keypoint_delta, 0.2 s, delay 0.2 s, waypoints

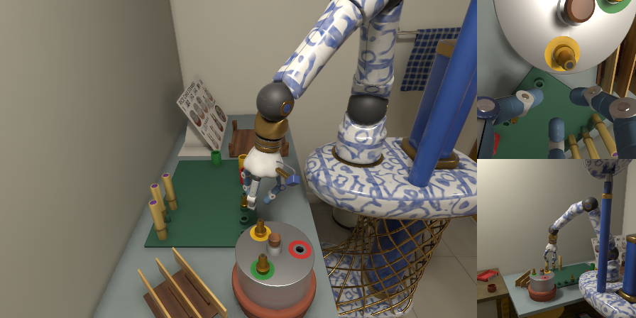R 23 446 512, -16 99 -1, -98 -16 -12, 33, tips 0 -25 147, 21 13 147, -21 12 147. Camera 692, -3 54 84, 100 5 0

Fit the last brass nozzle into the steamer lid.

R478549584511498501520506500t500500500i499500500m500500500
